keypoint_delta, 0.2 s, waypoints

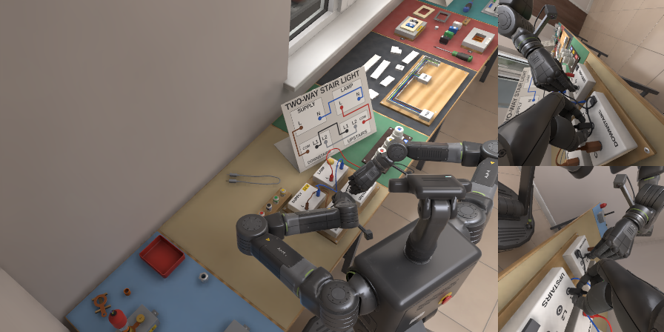R 352 1307 944, -40 87 31, -59 1 -80, 4, tips 15 33 125, 17 61 125, 7 45 63, -10 43 56, -22 42 51. L 273 1307 841, -36 89 28, -60 2 -80, 3, tips 13 -34 124, 17 -61 126, 7 -45 62, -10 -43 56, -22 -42 51. Base. Camera 1379, -2 78 63, 100 3 0

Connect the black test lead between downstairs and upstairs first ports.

R476479518552524468544524459t500495499i499503500m500499506r500499505l500499502 L478479518539521461546521471t501504501i499495500m500501503r500501504l500501503 B500500500
